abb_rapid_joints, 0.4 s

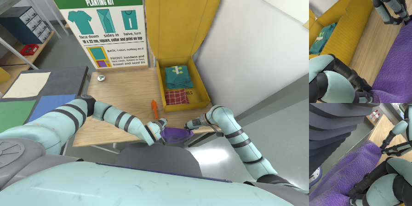R joints 6 33 -22 112 97 -100 -35, 299 -165 801, 0 0 -100, -15 99 0, 0, tips 11 34 105, 18 41 105, 3 39 104. L joints 52 28 -93 121 38 -101 120, 287 -8 817, 0 0 -100, -92 39 0, 0, tips 12 -31 105, 18 -43 106, 4 -42 105. Torso joints 299. Base. Head 7 55. Camera 99 7 1412, 50 7 -86, 12 -99 -1
T_ROB_R: MoveAbsJ [6.1,33.4,-21.8,111.8,96.6,-100.3,-35.3], vmax, fine, tool0;
T_ROB_R: g_MoveTo 0.0;
T_ROB_R: Set_thumb [11.0,33.6,104.6];
T_ROB_R: Set_index [18.2,40.7,105.0];
T_ROB_R: Set_middle [3.0,39.5,104.1];
T_ROB_L: MoveAbsJ [51.9,27.5,-92.6,121.2,37.6,-100.6,119.8], vmax, fine, tool0;
T_ROB_L: g_MoveTo 0.0;
T_ROB_L: Set_thumb [12.4,-31.5,105.1];
T_ROB_L: Set_index [17.7,-43.0,105.8];
T_ROB_L: Set_middle [4.1,-41.7,105.2];
Set_torso [299.1];
Set_base [0.0,0.0,0.0];
Set_head [6.7,55.4];

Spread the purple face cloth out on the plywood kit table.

T_ROB_R: MoveAbsJ [6.9,31.9,-22.2,113.0,95.3,-101.0,-31.5], vmax, fine, tool0;
T_ROB_R: Set_thumb [13.7,45.1,100.5];
T_ROB_R: Set_index [16.4,32.7,101.4];
T_ROB_R: Set_middle [3.2,38.3,103.5];
T_ROB_L: MoveAbsJ [50.8,29.8,-93.3,123.9,36.3,-101.1,120.2], vmax, fine, tool0;
T_ROB_L: Set_thumb [13.7,-43.9,101.0];
T_ROB_L: Set_index [16.8,-34.5,102.5];
T_ROB_L: Set_middle [3.7,-39.2,103.7];
Set_base [-0.1,0.1,0.0];
